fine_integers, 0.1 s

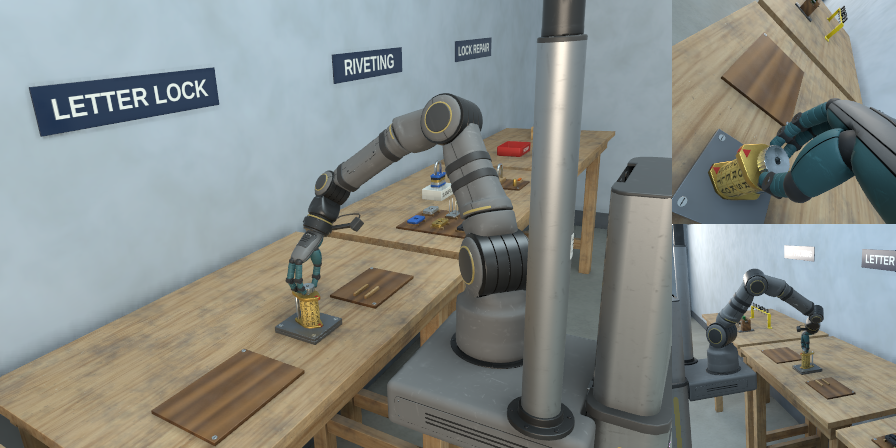R 461 8 105, 0 0 -100, 20 98 0, 23, tips 12 21 104, 20 57 105, 5 57 105. Base. Camera -214 835 595, 55 -77 -32, -83 -56 -7
46091,789,10490,-3198,-31244,-1,2318,1219,2131,10412,2000,5692,10545,487,5724,10543,0,0,0

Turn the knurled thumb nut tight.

46144,638,10478,-12757,-28697,0,868,1396,3195,10172,1905,5179,10431,556,5143,10361,7,-7,0
